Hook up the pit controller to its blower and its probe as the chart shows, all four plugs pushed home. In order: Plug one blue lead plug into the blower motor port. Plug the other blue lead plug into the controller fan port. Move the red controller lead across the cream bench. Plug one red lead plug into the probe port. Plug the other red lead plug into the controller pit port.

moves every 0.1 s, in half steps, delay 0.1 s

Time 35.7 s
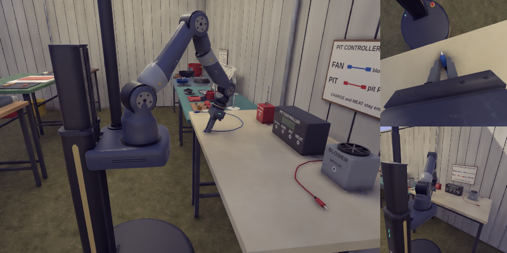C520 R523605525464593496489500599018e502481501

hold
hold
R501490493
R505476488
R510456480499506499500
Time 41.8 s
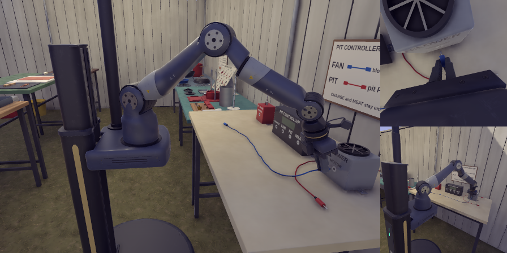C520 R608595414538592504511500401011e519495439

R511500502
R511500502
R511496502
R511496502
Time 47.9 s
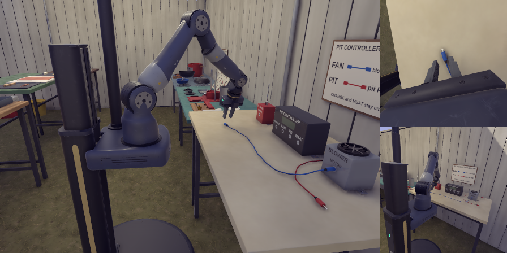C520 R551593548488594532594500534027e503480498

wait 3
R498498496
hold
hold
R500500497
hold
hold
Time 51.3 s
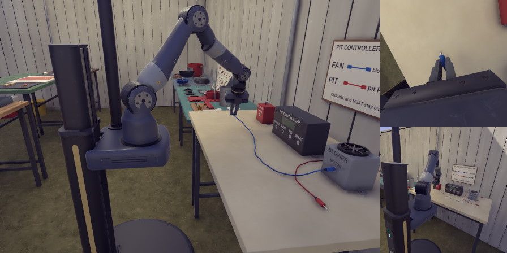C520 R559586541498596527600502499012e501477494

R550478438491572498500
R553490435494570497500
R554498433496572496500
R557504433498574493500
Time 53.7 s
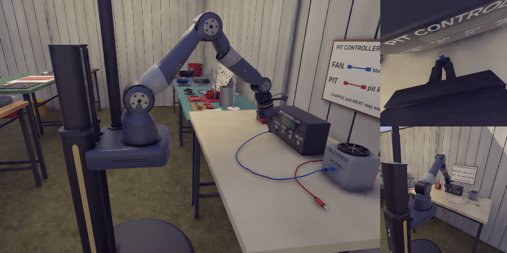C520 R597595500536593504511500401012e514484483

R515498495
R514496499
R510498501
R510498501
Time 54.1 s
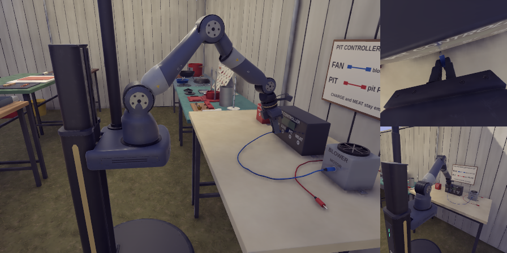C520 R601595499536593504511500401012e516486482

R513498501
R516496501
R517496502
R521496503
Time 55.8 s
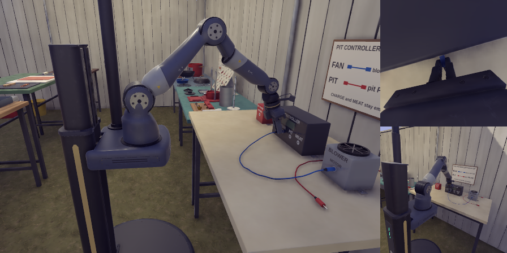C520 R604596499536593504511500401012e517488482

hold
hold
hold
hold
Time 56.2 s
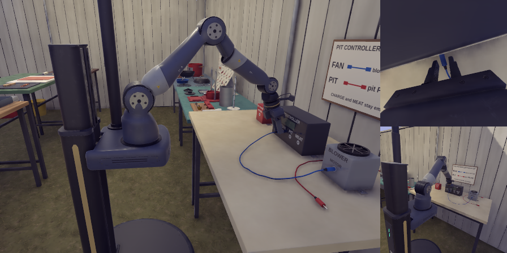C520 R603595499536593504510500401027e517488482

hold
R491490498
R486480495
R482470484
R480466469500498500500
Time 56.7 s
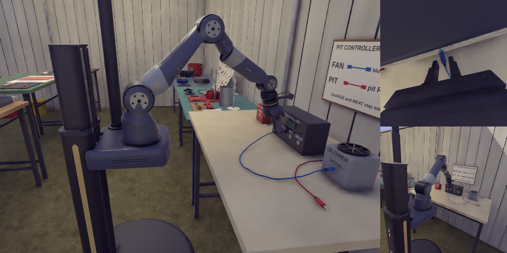C520 R602593499536593504510500401027e515486482

R484468448500496500500
R492476431500496500500
R501484418500494500500
R506492409499492501500
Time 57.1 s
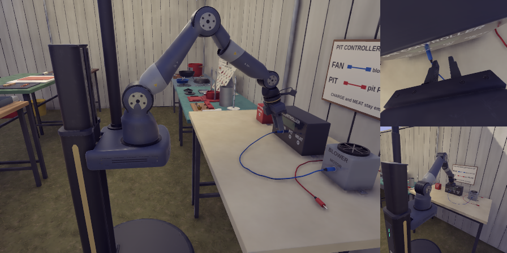C520 R599587487536593505513500401027e511481476

R510500402500490503500
R513506402500490503500
R513508404499490501500
R513510407500490500500
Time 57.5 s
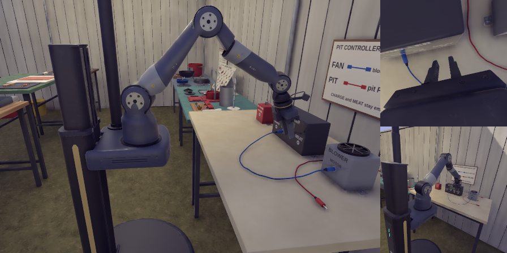C520 R602587465534594507520500402027e513482466

R512514414500492500500
R508518424499492501500
R508518440
R506516454500496500500
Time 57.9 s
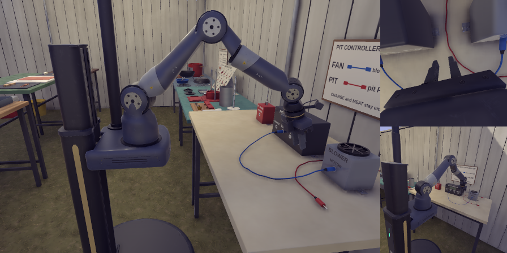C520 R604591448532594509527500404027e516486456

R501512472
R500506482
R500502492499500499500
hold
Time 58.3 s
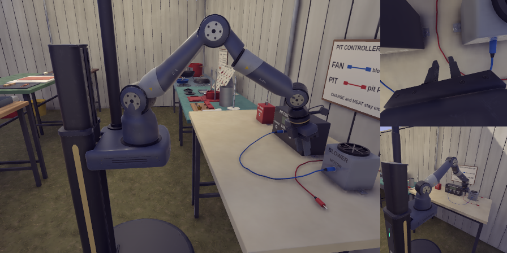C520 R605593442532594510528501404027e518489452

hold
hold
R499498501
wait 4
R497498500
hold
R497498503
hold
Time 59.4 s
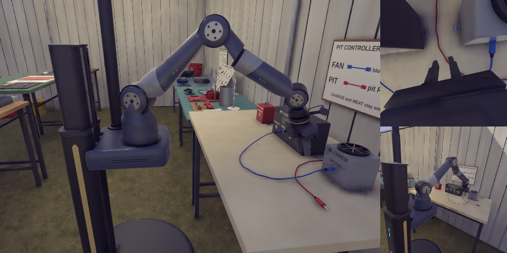C520 R605593442532594509528500404027e518489452

hold
R499498499
R499500499
R499508499
R500518500
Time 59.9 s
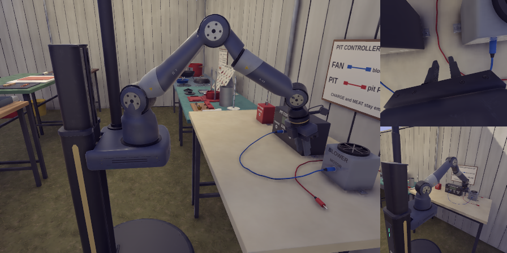C520 R605593442532594509528500404027e518489452

R503534503
R506542503
R504540501
R501528501
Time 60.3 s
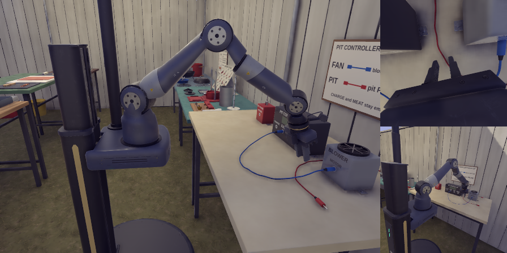C520 R606601442532594509528500404027e521493451

R500516500
R500510500
hold
hold
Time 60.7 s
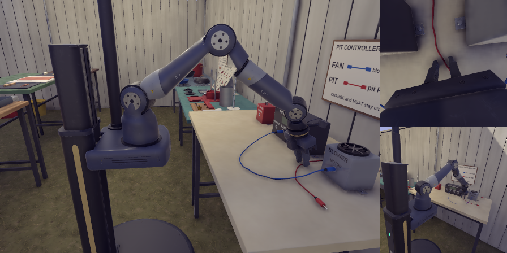C520 R607605442532594509528500404026e523496451

R500504500500500500473
hold
hold
R497504500
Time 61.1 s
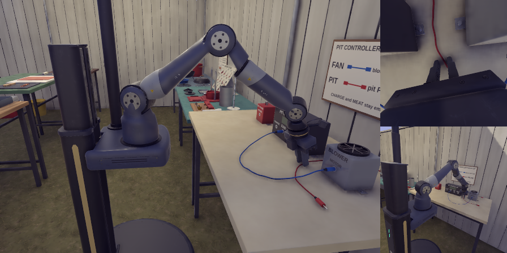C520 R607605442532594509528500404020e523496451

hold
hold
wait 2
R493494507501500501509
R488484516501498501500
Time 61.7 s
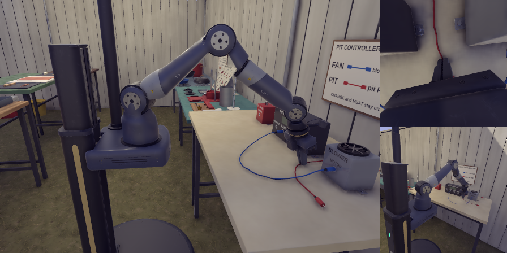C520 R607605442533594509528500404002e523496451

R479468530500498500509
R467458543499496501500
R462458552499494501500
R461462556499494501500
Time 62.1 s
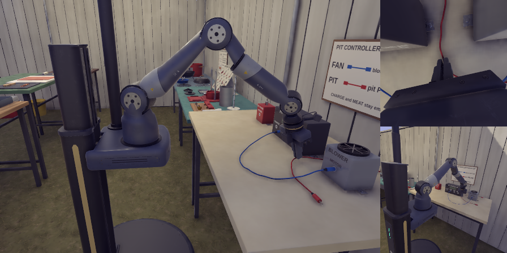C520 R603601447532594510529500404004e519490455

R459468555499494501500
R459470555500494503500
R457470558500494503500
R455472556499494501500
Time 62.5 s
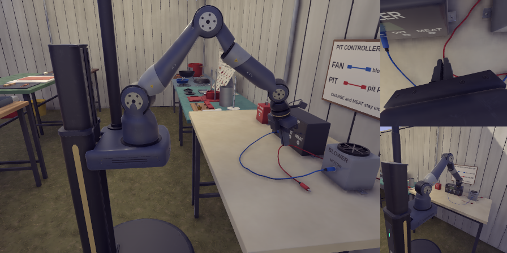C520 R594592461530595510534500406004e512481461

R451476555500494500500
R448478555501494501500
R448482553500494503500
R445486550500494503500
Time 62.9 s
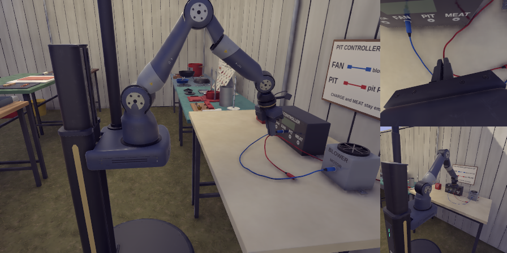C520 R584587474529595511538499408004e504474467

R443488549500494503500
R439490547499494501500
R436492545499494501500
R436494539501494501500
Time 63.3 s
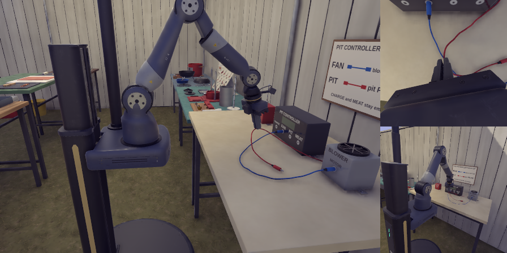C520 R572584485527596512542499409004e495468472

R433498536501494501500
R428500532500494503500
R428500527500494503500
R429500522500494503500
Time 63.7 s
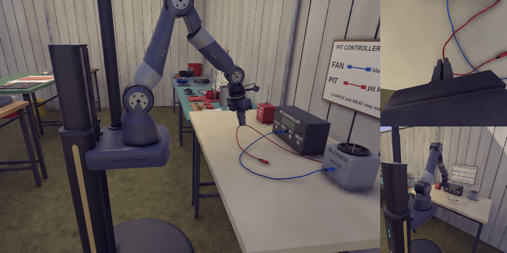C520 R557584494526596513546500411004e486464475

R436502518500494503500
R444502515
R461502508500498500500
R475502504500498500500
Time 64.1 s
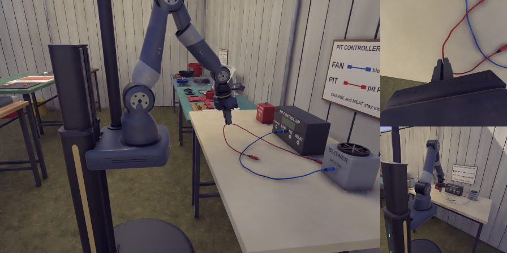C520 R543584498524596514550500413004e478461475

hold
hold
hold
hold
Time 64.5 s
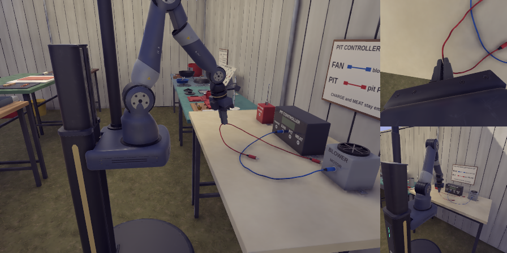C520 R540585499524596514550500414004e477461476

hold
hold
hold
hold
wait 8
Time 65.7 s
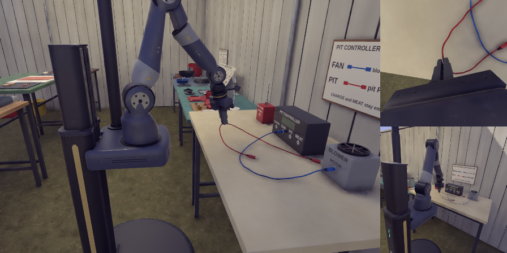C520 R540585499524596514550500414004e477461476

hold
hold
hold
R487500499500498500500
R472500502
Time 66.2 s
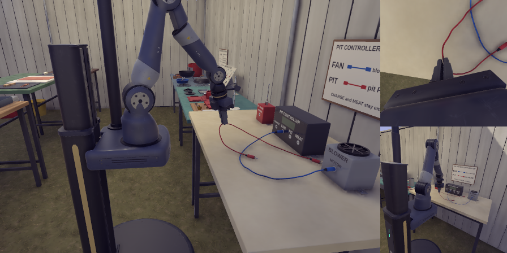C520 R540585499524596514550500414004e477461476

R451500507500498500500
R436500515499496501500
R431504527499494501500
R437508540500494503500
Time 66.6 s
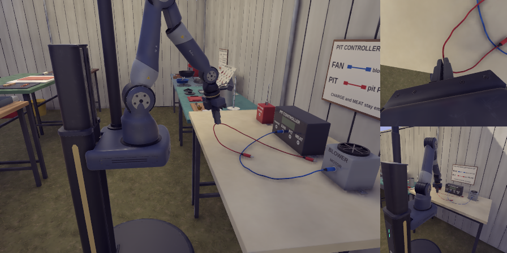C520 R530585501523596514552500415004e471459475

R454514555499494504500
R470518564499494504500
R483522570500494503500
R492524576500494503500
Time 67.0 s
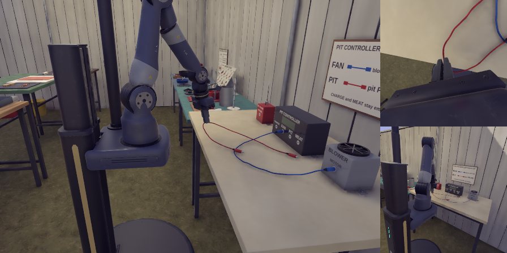C520 R520588513521597513556499417004e470459480

R497528572499494501500
R497532572499494501500
R498536568500494503500
R498538565500494503500
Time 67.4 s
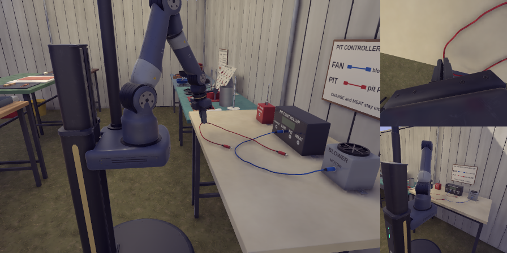C520 R519593527519597513559499419004e476464492

R498538557500494503500
R498534544
R499524528501498501500
R499514516500498500500
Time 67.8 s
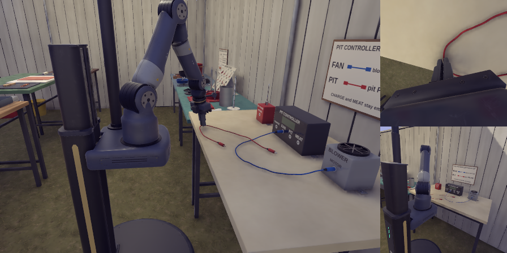C520 R518603542516598513563500422004e482471504

R500506506500498500500
hold
hold
hold
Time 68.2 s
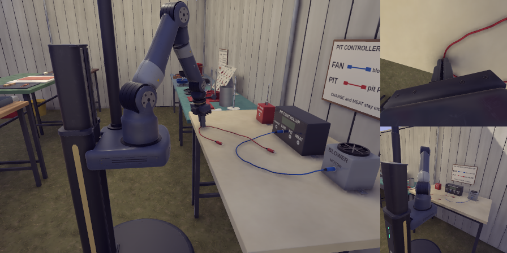C520 R518605545516598513564500423004e483472507

hold
hold
hold
hold
R499498499500500500523
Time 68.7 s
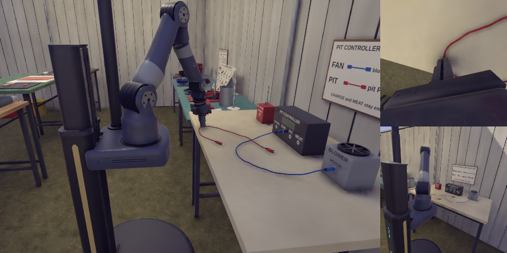C520 R518605545516598513563500423004e483472507

hold
hold
hold
hold
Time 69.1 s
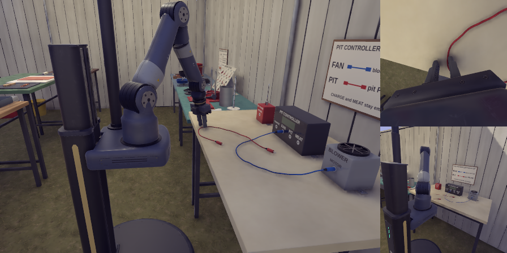C520 R518605545516598513564500423027e483472507

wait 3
R501486496500506500500
R504472493500512500500
R514460481499522501500
R528454466497532503500
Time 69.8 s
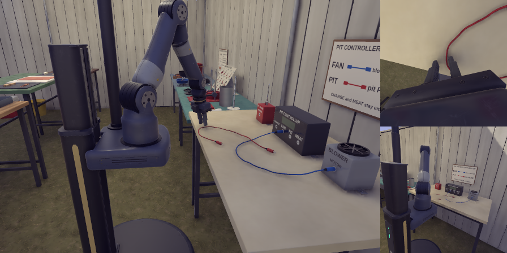C520 R519601544516598512558500419027e482471505

R545458446496542502500
R561466431494550500500
R571476421494554500500
R572484417494554500500
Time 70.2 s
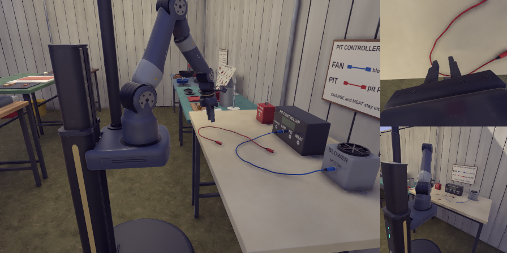C520 R530592531517598503527498404027e481467496

R575488416494554497500
R576490415494554495500
R576490412494554495500
R577488413494554492500
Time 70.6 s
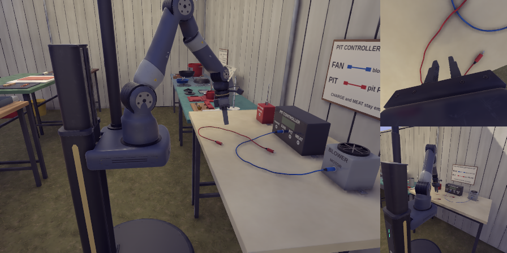C520 R547590513518598492487494401027e487467490

R576488415495554490500
R575490416495554488500
R575494416495552488500
R575498416495552488500
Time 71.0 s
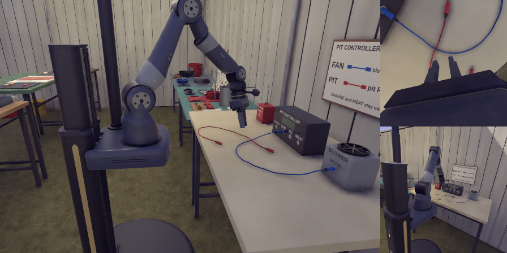C520 R563587494519596481448494415027e495470485

R572506419496550486500
R565516427496544486500
R552522442495534488500
R537522458497524492500
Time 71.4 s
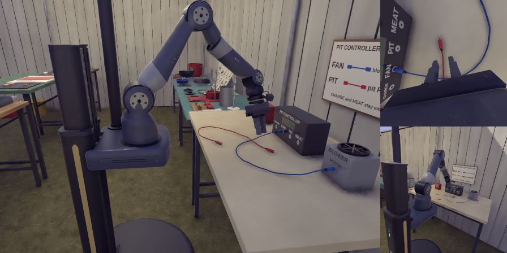C520 R578590477519594472421498439027e504476480

R524518473498512493500
R513512485498504496500
R505504494
hold
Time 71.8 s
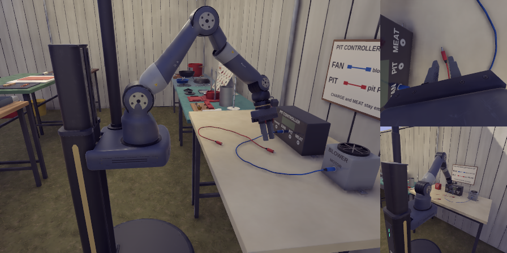C520 R583593472520593469416500446027e510480479

R499500499
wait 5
R497498500
hold
hold
hold
R498506496
R501518493
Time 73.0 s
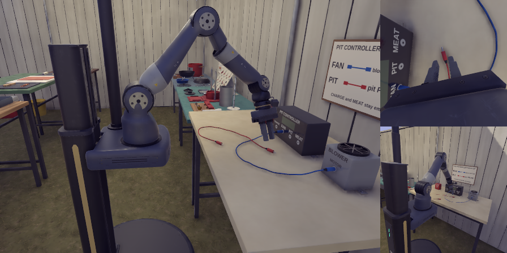C520 R583593472520593469416500446027e510480479

R504534490
R505542488
R504540490
R503528494
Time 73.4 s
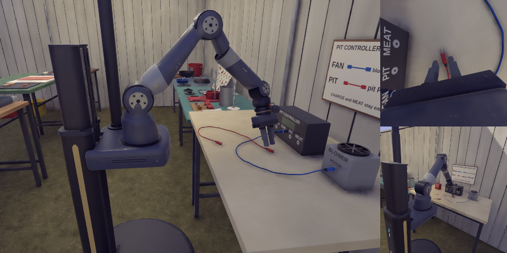C520 R584600470520593469416500446027e514484478

R500518497
R500510497
hold
R499504499
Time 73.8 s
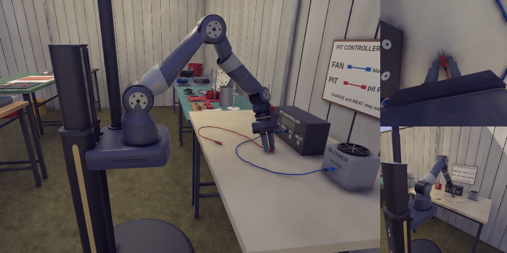C520 R584605469520593469416500446026e517487478

R499504499500500500473
hold
hold
hold
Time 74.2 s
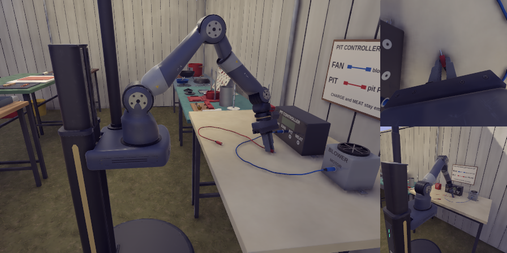C520 R584605469520593469416500446013e517487478

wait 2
R497492500
R498480509
R498462523501496501500
R498448536501492501500
